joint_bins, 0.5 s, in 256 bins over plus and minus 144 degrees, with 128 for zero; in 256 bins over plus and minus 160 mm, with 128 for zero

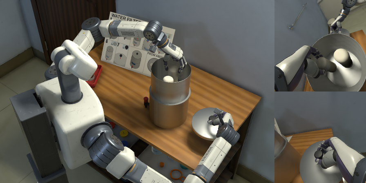R joints 39 38 -28 87 81 -58 26, 637 -165 134, -9 76 -64, 99 12 0, 26, tips 14 26 124, 23 68 125, 5 66 125, -10 43 56, -22 41 51. L joints 96 40 -80 98 87 -68 16, 584 93 281, 0 1 -100, -73 69 0, 44, tips 16 -16 125, 24 -76 126, 6 -76 126, -10 -40 66, -21 -39 59. Torso joints 624. Camera -209 -939 1370, 36 63 -69, 86 -51 -2

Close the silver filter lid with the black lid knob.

128 128 128 128 128 128 128 31 128 128 128 128 128 128 128 128 128 128 128 128 128 128 128 123 120 135 109 150 113 73 73 128 122 127 128 134 127 128 132 127 128 128 125 129 127 126 131
